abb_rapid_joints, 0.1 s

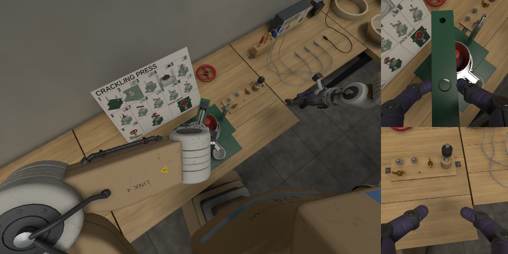R joints 123 71 -122 132 -64 -18 -128, 400 -369 201, 50 5 -87, 10 -100 0, 44, tips 0 -31 146, 0 30 147. L joints 133 16 -108 124 -56 4 -104, 381 71 292, 38 -24 -89, -56 -83 -1, 27, tips 0 22 145, 0 -21 146. Torso joints 512. Base. Camera 208 169 855, 31 -13 -94, -34 -94 1
T_ROB_R: MoveAbsJ [123.3,70.7,-122.1,132.1,-63.8,-17.5,-128.4], vmax, fine, tool0;
T_ROB_R: g_MoveTo 43.8;
T_ROB_R: Set_thumb [0.0,-30.6,145.8];
T_ROB_R: Set_index [0.0,29.8,146.6];
T_ROB_L: MoveAbsJ [132.5,16.4,-108.3,123.5,-56.0,3.8,-103.9], vmax, fine, tool0;
T_ROB_L: g_MoveTo 26.6;
T_ROB_L: Set_thumb [0.0,22.1,145.2];
T_ROB_L: Set_index [0.0,-21.1,146.5];
Set_torso [512.4];
Set_base [0.0,0.0,0.0];

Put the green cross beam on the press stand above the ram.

T_ROB_R: MoveAbsJ [123.5,70.8,-122.0,132.3,-64.0,-17.4,-128.3], vmax, fine, tool0;
T_ROB_R: g_MoveTo 44.0;
T_ROB_R: Set_thumb [0.0,-30.4,145.8];
T_ROB_R: Set_index [0.0,30.6,146.6];
T_ROB_L: MoveAbsJ [127.4,17.8,-110.7,109.5,-46.7,13.0,-139.2], vmax, fine, tool0;
T_ROB_L: g_MoveTo 12.0;
T_ROB_L: Set_thumb [0.0,-13.7,125.6];
T_ROB_L: Set_index [0.0,28.9,112.5];
Set_base [0.0,0.1,0.0];
